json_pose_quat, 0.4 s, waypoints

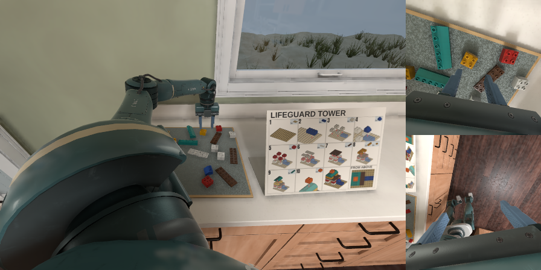R 384 -272 465, 0 0 -100, 0 -100 0, 110. L 439 602 72, -1 0 -100, 88 -48 -1, 48. Base. Head 57 37. Camera 76 73 498, 43 67 -60, 84 -54 0
{"right": {"position": [0.384, -0.272, 0.465], "rotation": [0.000, 1.000, 0.000, 0.000], "gripper": 0.110}, "left": {"position": [0.439, 0.602, 0.072], "rotation": [0.003, -0.861, -0.509, 0.001], "gripper": 0.048}, "base": [0.000, 0.000, 0.000], "head": [0.999, 0.648]}

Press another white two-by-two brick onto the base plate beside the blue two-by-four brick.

{"left": {"position": [0.554, 0.526, 0.057], "rotation": [0.003, -0.853, -0.522, -0.002]}}
